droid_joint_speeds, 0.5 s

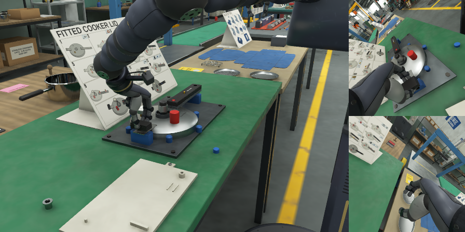R joints 86 102 -79 124 -101 62 -154, 419 -436 312, 0 0 -100, 100 0 0, 40, tips 15 19 124, 24 75 125, 6 74 125, -10 40 66, -21 39 60. L joints 81 74 -115 90 133 -49 -94, 430 374 75, 1 0 -100, -13 99 0, 24, tips 15 -26 124, 24 -65 125, 7 -65 125, -10 -43 56, -22 -41 51. Torso joints 816. Camera -139 1005 457, 53 -75 -39, -82 -58 -1

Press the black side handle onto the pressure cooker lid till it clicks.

[0.00, 0.00, 0.00, 0.00, 0.00, 0.00, 0.00, 0.58, 0.000, 0.000, 0.000, 0.000, 0.000, 0.000, 0.000, 0.000, 0.000, 0.000, 0.000, 0.000, 0.000, 0.000, 0.000, -0.03, -0.02, 0.01, -0.03, 0.02, 0.02, -0.03, 0.91, 0.000, 0.000, 0.000, 0.000, 0.000, 0.000, 0.000, 0.000, 0.000, 0.000, 0.000, 0.000, 0.000, 0.000, 0.000, 0.000]
